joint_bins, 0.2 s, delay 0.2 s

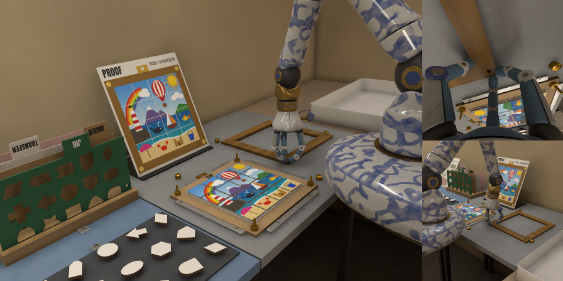R joints 1 37 0 126 12 23 -150, 402 9 838, -8 8 -99, -74 66 11, 30, tips 0 -44 145, 11 7 144, -9 7 144. Torso joints 577. Base. Camera -232 837 1321, 71 -60 -37, -66 -75 -6

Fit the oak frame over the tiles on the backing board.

128 124 127 128 127 132 129 26 128 128 128 128 128 128 128 128 128 128 128 128 128
